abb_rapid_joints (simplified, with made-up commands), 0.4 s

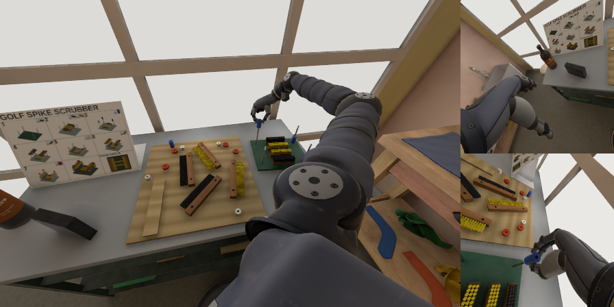R joints 71 95 -78 61 129 -66 -66, 397 -692 174, 0 0 -100, 92 39 0, 15, tips 15 31 124, 24 62 125, 6 61 125, -11 43 56, -22 42 51. L joints 4 118 36 119 110 -79 43, 401 303 462, 0 0 -100, -100 0 0, 96, tips 15 12 123, 21 -106 124, 4 -106 125, -13 -107 122, -28 -104 102. Torso joints 777. Base. Head -52 44. Camera 100 -65 604, 44 -57 -70, -79 -61 0
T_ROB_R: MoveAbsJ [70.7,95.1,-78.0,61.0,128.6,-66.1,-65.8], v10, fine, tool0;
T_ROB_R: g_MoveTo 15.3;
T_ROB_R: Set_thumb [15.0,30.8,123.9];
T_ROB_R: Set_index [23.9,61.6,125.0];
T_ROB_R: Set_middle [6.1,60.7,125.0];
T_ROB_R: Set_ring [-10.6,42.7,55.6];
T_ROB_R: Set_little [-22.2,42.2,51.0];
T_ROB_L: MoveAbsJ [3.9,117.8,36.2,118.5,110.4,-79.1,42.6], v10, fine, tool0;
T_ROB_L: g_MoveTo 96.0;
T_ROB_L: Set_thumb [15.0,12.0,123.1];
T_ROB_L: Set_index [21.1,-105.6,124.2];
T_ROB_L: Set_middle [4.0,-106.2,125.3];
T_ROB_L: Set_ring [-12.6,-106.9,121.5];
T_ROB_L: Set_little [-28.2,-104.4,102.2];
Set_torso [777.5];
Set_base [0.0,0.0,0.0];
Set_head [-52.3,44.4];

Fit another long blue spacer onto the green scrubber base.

T_ROB_R: MoveAbsJ [69.8,95.0,-79.2,61.0,130.0,-64.7,-66.8], v30, fine, tool0;
T_ROB_R: g_MoveTo 0.7;
T_ROB_R: Set_thumb [15.4,42.6,120.3];
T_ROB_R: Set_index [22.9,56.0,123.2];
T_ROB_R: Set_middle [5.6,55.0,123.4];
T_ROB_R: Set_ring [-10.8,42.9,55.2];
T_ROB_R: Set_little [-21.7,42.2,51.2];
